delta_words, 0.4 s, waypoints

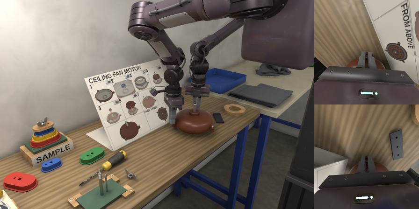R 193 526 1133, 0 100 0, 97 0 -26, 7. L 69 526 1004, 0 100 0, -26 0 97, 7. Base. Camera 577, 0 41 91, 100 -1 0

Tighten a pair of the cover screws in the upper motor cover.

R right 3 cw 23 open 15 L away 3 cw 23 open 15 B500500500
